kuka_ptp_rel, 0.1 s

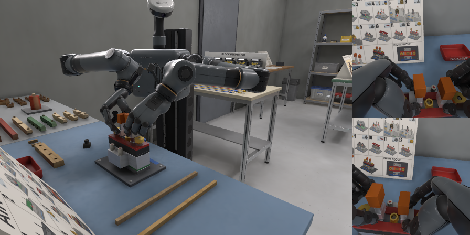R joints 86 27 -66 92 -130 83 -58, 548 156 121, 16 49 -86, 87 -48 -10, 8, tips 17 30 123, 25 63 124, 6 45 64, -14 42 56. L joints 30 81 -23 119 85 -58 54, 569 226 131, -12 -51 -85, -99 0 14, 8, tips 16 -29 123, 25 -62 125, 6 -45 63, -14 -43 56. Torso joints 536. Base. Camera 1068 626 375, -85 -44 -30, -46 89 0

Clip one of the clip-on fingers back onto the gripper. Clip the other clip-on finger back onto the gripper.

R: PTP_REL {A1 -0.05, A2 0.09, A3 0.00, A4 0.04, A5 0.05, A6 -0.19, A7 -0.24}
R: GRIP(0.0)
L: PTP_REL {A1 0.01, A2 -0.07, A3 0.02, A4 0.00, A5 0.11, A6 0.04, A7 -0.58}
L: GRIP(0.0)
